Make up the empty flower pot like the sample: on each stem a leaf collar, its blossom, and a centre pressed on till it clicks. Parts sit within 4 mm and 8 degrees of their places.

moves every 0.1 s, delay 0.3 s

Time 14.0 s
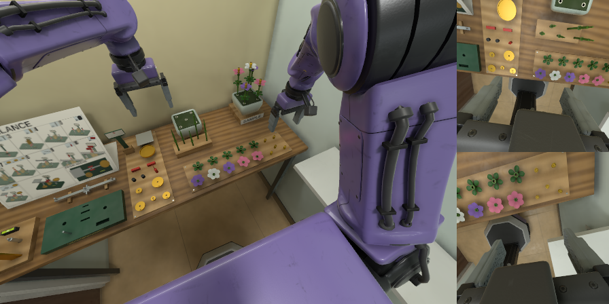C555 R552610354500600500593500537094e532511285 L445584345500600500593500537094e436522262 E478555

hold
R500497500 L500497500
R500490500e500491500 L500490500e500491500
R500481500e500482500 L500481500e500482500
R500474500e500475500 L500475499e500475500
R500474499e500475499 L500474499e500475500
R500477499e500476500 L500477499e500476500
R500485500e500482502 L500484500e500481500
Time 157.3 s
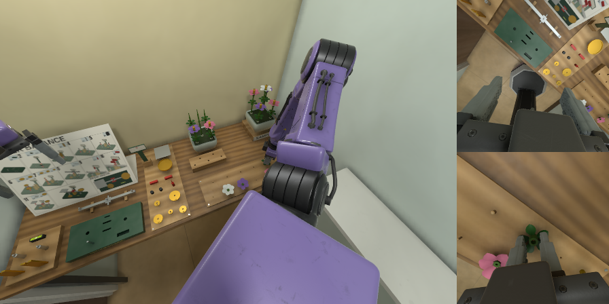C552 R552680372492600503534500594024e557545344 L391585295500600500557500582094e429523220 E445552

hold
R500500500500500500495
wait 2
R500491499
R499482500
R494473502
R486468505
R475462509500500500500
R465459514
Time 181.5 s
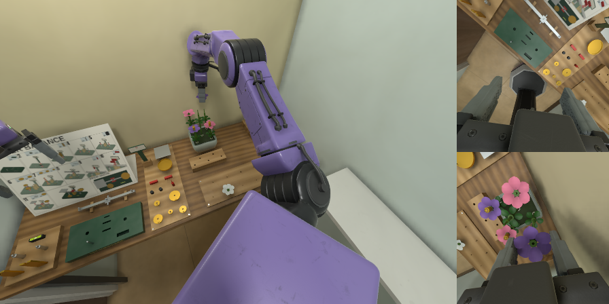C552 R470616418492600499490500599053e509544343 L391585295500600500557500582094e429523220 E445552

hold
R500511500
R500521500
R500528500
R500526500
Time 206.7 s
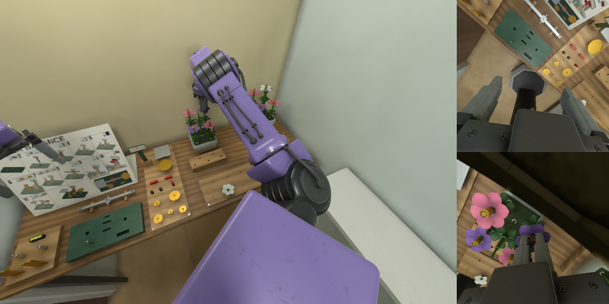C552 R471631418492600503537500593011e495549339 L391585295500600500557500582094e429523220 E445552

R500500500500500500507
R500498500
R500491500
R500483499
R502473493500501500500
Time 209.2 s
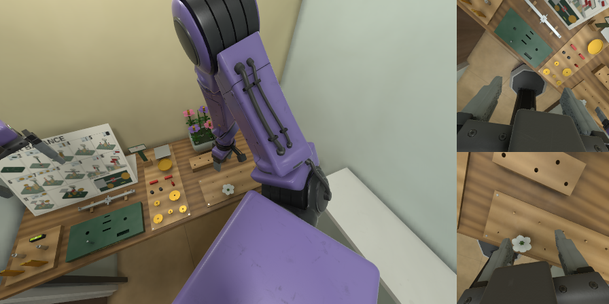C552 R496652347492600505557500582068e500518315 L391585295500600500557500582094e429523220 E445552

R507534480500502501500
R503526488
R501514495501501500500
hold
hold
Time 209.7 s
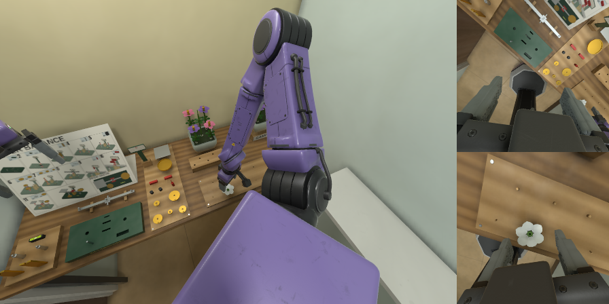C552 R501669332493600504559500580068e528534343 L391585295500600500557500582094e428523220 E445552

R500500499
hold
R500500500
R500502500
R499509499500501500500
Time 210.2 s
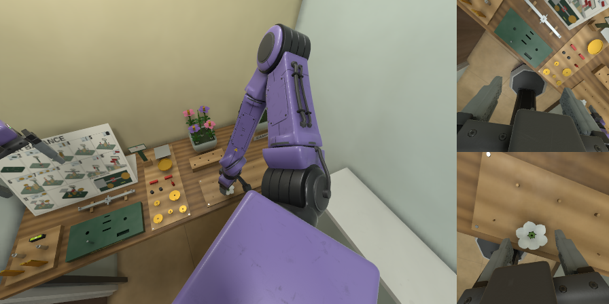C552 R502672331493600505560500580068e531540346 L391585295500600500557500582094e429523220 E445552

R499517498
R499519498500501500500
R500516499
R500510499
hold
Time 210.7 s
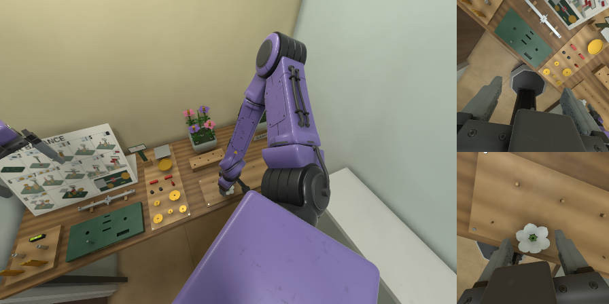C552 R501676331493600505561500579068e531543348 L391585295500600500557500582094e429523220 E445552

R500501499
hold
R500500500500500500479
hold
hold
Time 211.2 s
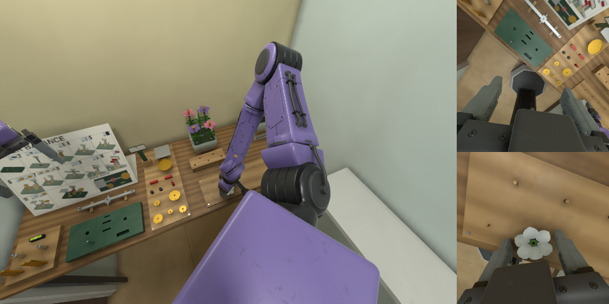C552 R501680331493600506561500579068e531549351 L391585295500600500557500582094e429523220 E445552

hold
R500500500500500500494
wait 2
R500491500
R500481501e502480492
R497471506
R494466512
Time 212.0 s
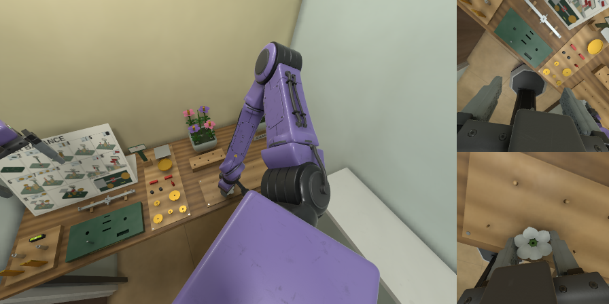C552 R501680331493600505561500579053e531549351 L391585295500600500557500582094e429523220 E445552

R491467518
R490471520
R489474522
R489474524e420468438
R486473526e412480428
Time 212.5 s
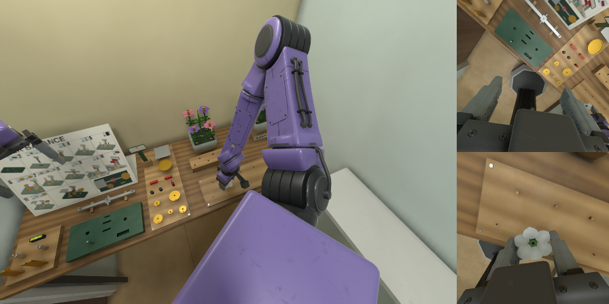C552 R499668335493600505561500579053e527533342 L391585295500600500557500582094e429523220 E445552

R485472526500499500500e430493435
R484469528e457499451
R484465534e473500463
R483461540e482501473
R481460544e488503483
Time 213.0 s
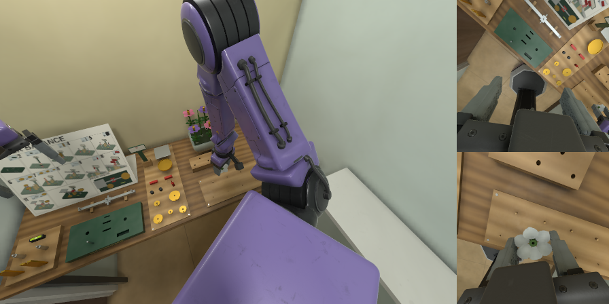C552 R494655346493600506561500579053e496521316 L391585295500600500557500582094e429523220 E445552

R479459545500499500500e493503493
R477460545e496504501
R477460545e499504507
R478461546e501505513
R479462546e502506518
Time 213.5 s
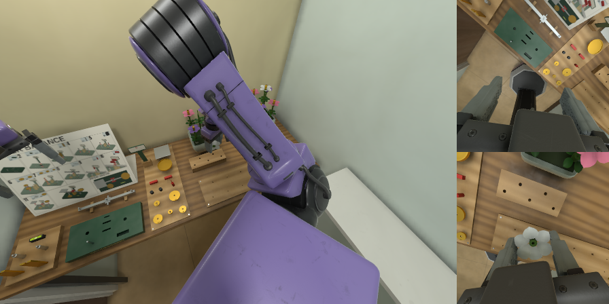C552 R486639362493600505561500580053e487522303 L391585295500600500557500582094e429523220 E445552

R479462547e503508522
R478464547500499500500e504512526
R477466548
R479472545
R483484536501500501500
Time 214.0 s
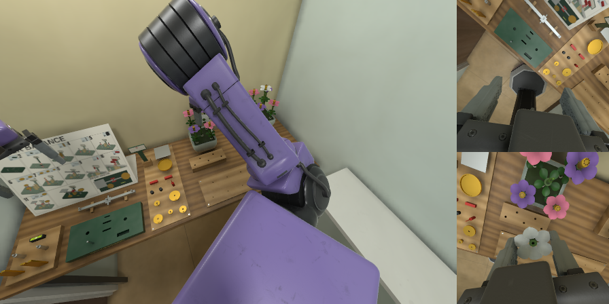C552 R474618386493600505560500580053e487524310 L391585295500600500557500582094e429523220 E445552

R488494524
hold
R497500503
hold
hold
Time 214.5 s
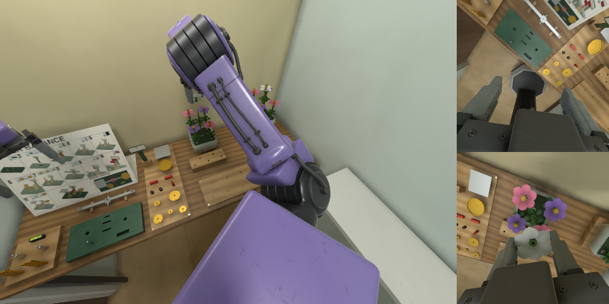C552 R466607404494600504559500580053e490532323 L391585295500600500557500582094e429523220 E445552

hold
R501510500
R501521500
R501527500
R500526500
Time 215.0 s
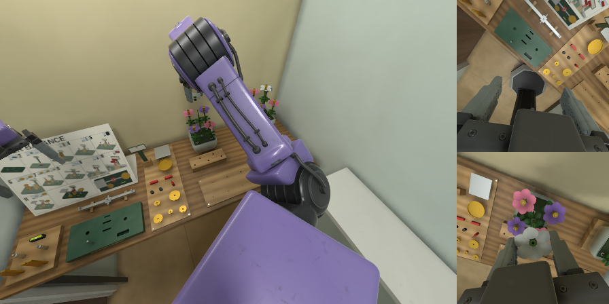C552 R465607406493600505559500581053e490533324 L391585295500600500557500582094e429523220 E445552

R500522500
R500517499e494508501
R501511499
R500507500
R500504500
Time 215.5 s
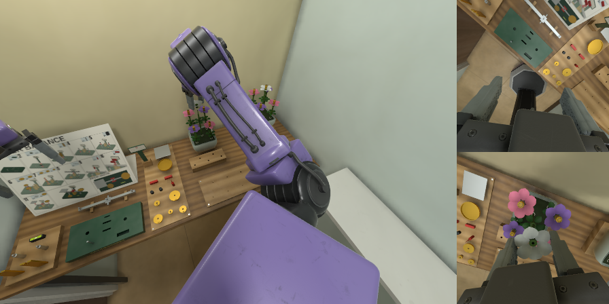C552 R465618406493600505559500581053e489536326 L391585295500600500557500582094e429523220 E445552

hold
hold
hold
R500505500
R500511500
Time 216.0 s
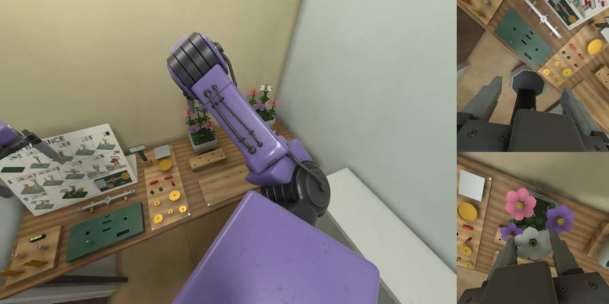C552 R465622406493600505559500581053e488538326 L391585295500600500557500582094e429523220 E445552

R500513500
R500511500
R500506500
hold
hold
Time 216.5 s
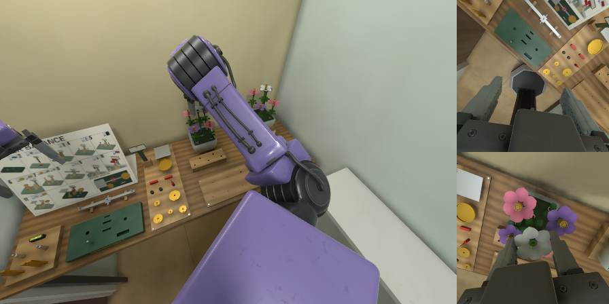C552 R465625406493600505559500581053e487539327 L391585295500600500557500582094e429523220 E445552

R500501500500500500510
R500501500500500500508
hold
hold
R500494500
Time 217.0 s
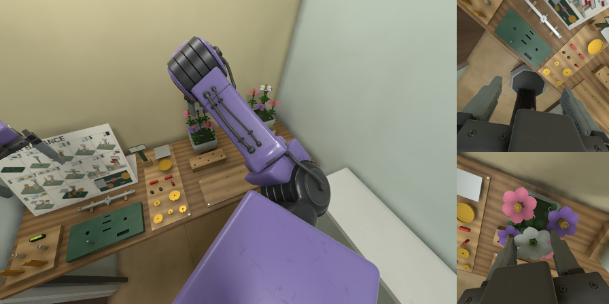C552 R465626406493600505559500581063e487540327 L391585295500600500557500582094e429523220 E445552

R500487500
R504481499
R511480496
R524486492500499500461
R538496487e508480489
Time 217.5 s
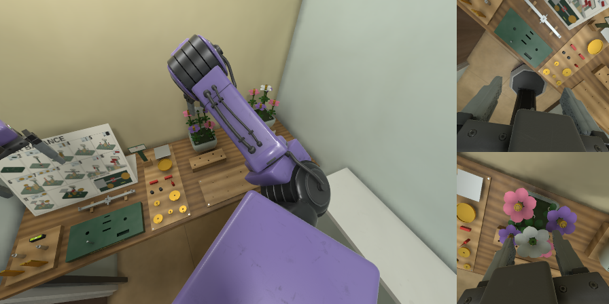C552 R465624406493600505559500581061e487539327 L391585295500600500557500582094e429523220 E445552

R550505484500498500500e510480490
R555510482500498500500e512482493
R556513482500497500500e515484497
R556515482499497499500
R555516482499497499500
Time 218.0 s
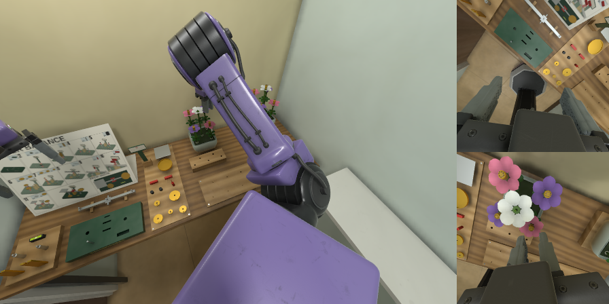C552 R481621401492600505558500582022e491531323 L391585295500600500557500582094e429523220 E445552

R555517482500497499500
R555517482500497500500e521491507
R555518482500496500500e522494509
R554518482500496499500
R554519482500497499500
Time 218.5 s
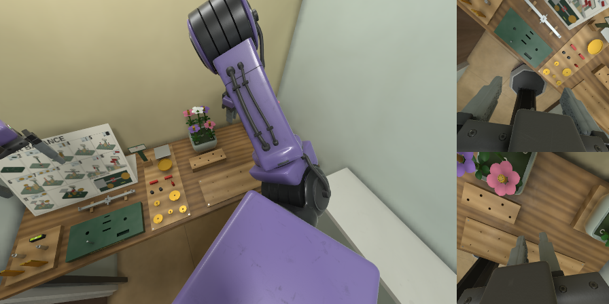C552 R507628392492600505554500584022e500524323 L391585295500600500557500582094e429523220 E445552

R553520483500497499500
R554521483500497500500
R554521483500496500500e533504515
R553522482500496500500e534506515
R553522483500497499500
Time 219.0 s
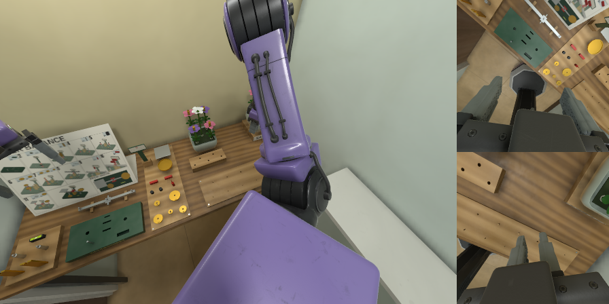C552 R533637384492600504549500587022e513521328 L391585295500600500557500582094e429523220 E445552

R552523483500497499500
R552524483500497499500
R552525483500497499500
R551527483500497499500
R550529484500497500500e535523512
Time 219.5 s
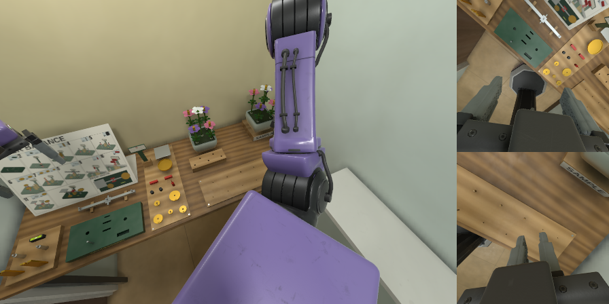C552 R556647377492600504544500590022e530524335 L391585295500600500557500582094e429523220 E445552

R548531484e529529514
R545533485500498499500e524533515
R536532488e523531511
R524528493501499499500e519525507
R512519496
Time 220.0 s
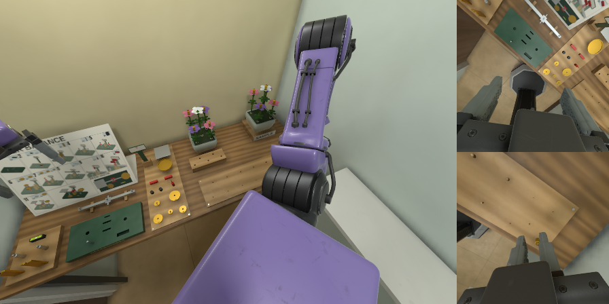C552 R582662369491600503539501592022e549534341 L391585295500600500557500582094e429523220 E445552

R504509498
hold
R499500500500500500500
hold
hold
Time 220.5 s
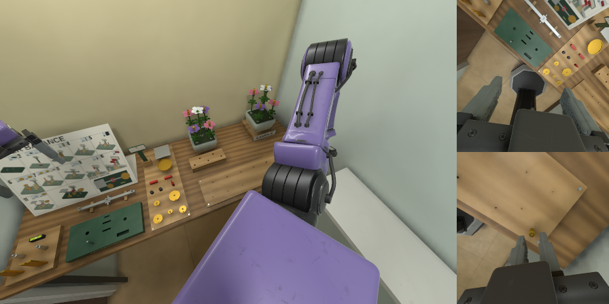C552 R590672366492600503538500593022e556545344 L391585295500600500557500582094e429523220 E445552

R500509499
R500517499
R499520499
R500517500
R499511499
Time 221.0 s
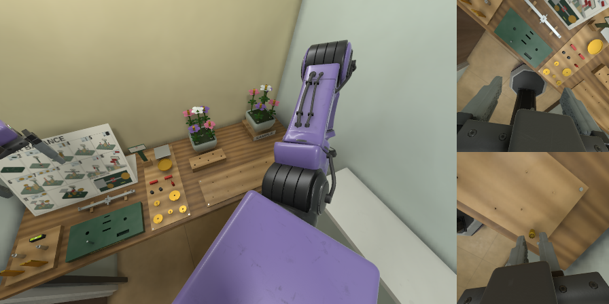C552 R590674366492600503538500593022e557545345 L391585295500600500557500582094e429523220 E445552

R500505500
hold
hold
hold
R500500499500500500478
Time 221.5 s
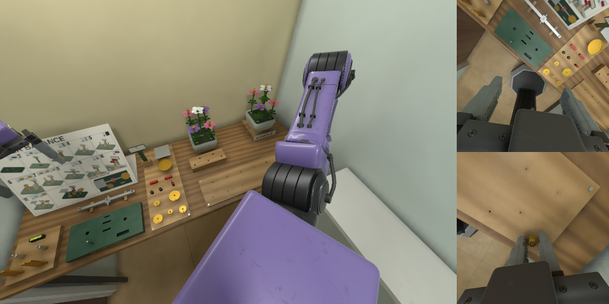C552 R590680366492600503538500593022e560550345 L391585295500600500557500582094e429523220 E445552

hold
hold
hold
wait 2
R500492500
R499483501
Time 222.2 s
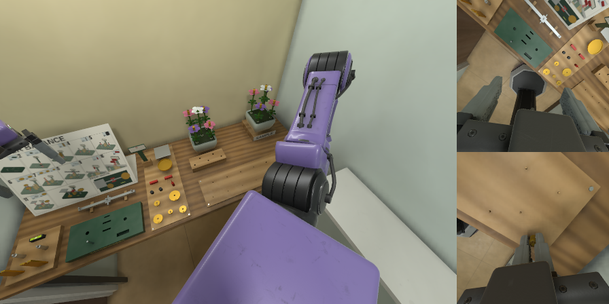C552 R590680365492600503538500593011e560550345 L391585295500600500557500582094e429523220 E445552

R493475502
R485472504
R472469509
R461468513
R453468515
R450469515e457476493
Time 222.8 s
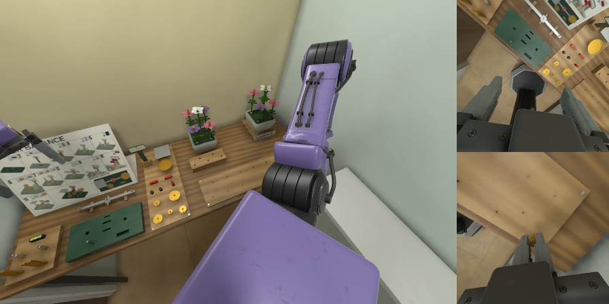C552 R587672366492600504538500593011e556544344 L391585295500600500557500582094e429523220 E445552

R450470515e455479491
R450472516e456482489
R449473516e459484487
R449473516e460486485
R449473516e461488484
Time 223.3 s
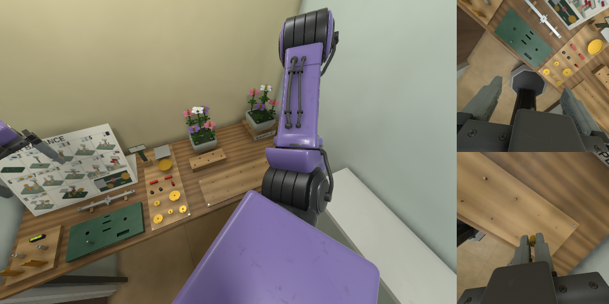C552 R567657373493600504538500593011e538531341 L391585295500600500557500582094e429523220 E445552

R449473516
R449474516
R448474517
R448475517e469497483
R448475517e471500484
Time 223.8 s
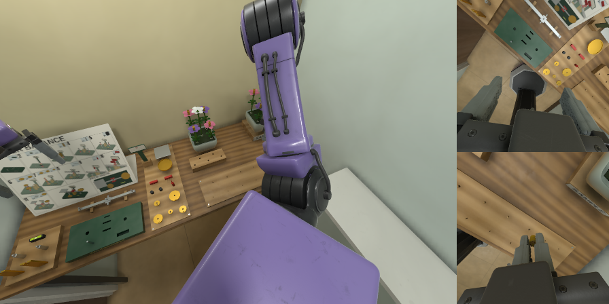C552 R543644381492600503538500593011e518525333 L391585295500600500557500582094e429523220 E445552

R448476517e474501485
R448476517e478502487
R448476517e480503489
R447476517e482505491
R447477517e484507494
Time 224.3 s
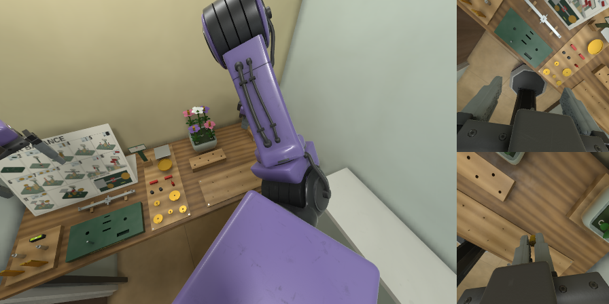C552 R518632389492600503538500593011e504523325 L391585295500600500557500582094e429523220 E445552

R447478517e486508497
R447479517e487510500
R446480517e488512503
R447482517e490515506
R449486516e491518509
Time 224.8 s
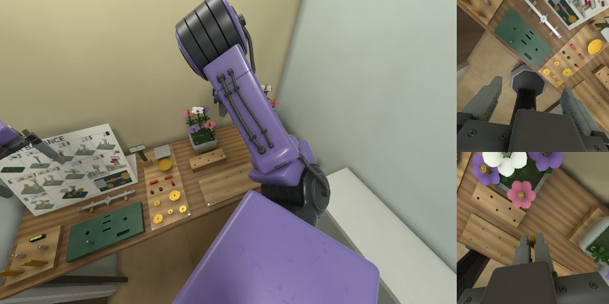C552 R495622396492600503538500593011e495526321 L391585295500600500557500582094e429523220 E445552

R459493513
R472499509
R486502505
hold
hold
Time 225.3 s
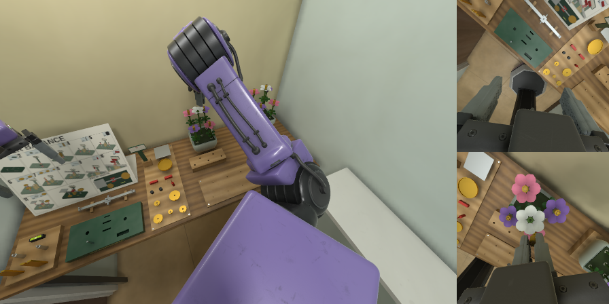C552 R469613404493600503538500593011e490533324 L391585295500600500557500582094e429523220 E445552

hold
hold
R500506500
R500512500
R500515500
